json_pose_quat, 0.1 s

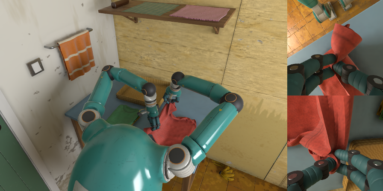R 535 -1 954, 25 27 -93, -17 96 23, 0, tips 0 -5 142, 12 7 144, -12 6 144. L 311 -3 929, -10 -16 -98, 55 81 -19, 0, tips 0 6 143, 12 -7 145, -12 -7 145. Base. Camera -355 -358 1718, 68 42 -60, 50 -87 -4
{"right": {"position": [0.535, -0.001, 0.954], "rotation": [0.137, -0.071, 0.980, 0.126], "gripper": 0.000, "thumb": [0.000, -0.005, 0.142], "index": [0.012, 0.007, 0.144], "middle": [-0.012, 0.006, 0.144]}, "left": {"position": [0.311, -0.003, 0.929], "rotation": [0.025, -0.292, -0.952, 0.091], "gripper": 0.000, "thumb": [0.000, 0.006, 0.143], "index": [0.012, -0.007, 0.145], "middle": [-0.012, -0.007, 0.145]}, "base": [0.000, 0.000, 0.000]}

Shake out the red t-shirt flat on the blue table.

{"right": {"position": [0.533, 0.020, 0.932], "rotation": [0.133, -0.069, 0.979, 0.135], "thumb": [0.000, 0.019, 0.127], "index": [0.012, -0.013, 0.134], "middle": [-0.012, -0.013, 0.134]}, "left": {"position": [0.309, 0.017, 0.910], "rotation": [0.039, -0.291, -0.953, 0.078], "thumb": [0.000, -0.020, 0.126], "index": [0.012, 0.015, 0.134], "middle": [-0.012, 0.014, 0.133]}}
